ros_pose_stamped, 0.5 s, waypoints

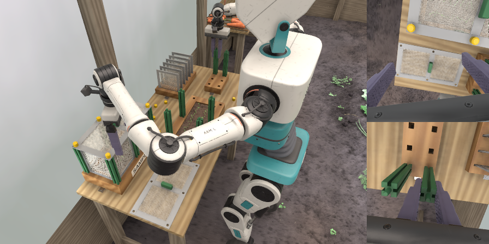R 467 -449 169, -1 0 -100, 100 9 -1, 24. L 450 400 307, 0 0 -100, 42 -91 0, 128. Base. Camera -82 867 1025, 37 -61 -70, -87 -48 -4
right_pose: {position: {x: 0.4673, y: -0.4494, z: 0.1690}, orientation: {x: -0.673, y: -0.739, z: 0.002, w: 0.002}}
right_gripper: {position: 0.0237}
left_pose: {position: {x: 0.4499, y: 0.3999, z: 0.3075}, orientation: {x: 0.977, y: 0.215, z: 0.000, w: 0.000}}
left_gripper: {position: 0.1280}
base: {forward: 0.0000, left: 0.0000, turn_left: 0.000}

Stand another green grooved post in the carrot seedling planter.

right_pose: {position: {x: 0.4683, y: -0.4230, z: 0.2471}, orientation: {x: -0.674, y: -0.739, z: 0.000, w: 0.001}}
right_gripper: {position: 0.0000}
left_pose: {position: {x: 0.4498, y: 0.4001, z: 0.3075}, orientation: {x: 0.977, y: 0.215, z: 0.000, w: 0.001}}
